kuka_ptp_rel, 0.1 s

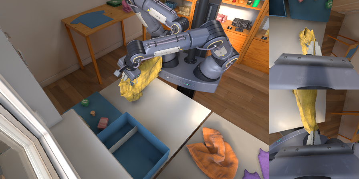R joints 5 22 68 120 -30 100 92, 226 -124 259, -9 -44 -89, -20 -87 45, 3. L joints -30 57 15 51 -5 73 28, 506 -189 260, -10 -43 -90, -20 -87 45, 4. Torso joints 505. Base. Camera 977 216 814, -55 -41 -72, -54 84 -6

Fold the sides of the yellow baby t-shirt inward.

R: PTP_REL {A1 -1.96, A2 2.07, A3 -1.32, A4 -0.22, A5 -0.81, A6 -0.67, A7 1.73}
R: GRIP(0.8)
L: PTP_REL {A1 1.47, A2 -0.21, A3 0.36, A4 1.43, A5 0.48, A6 -0.95, A7 -1.27}
L: GRIP(1.7)
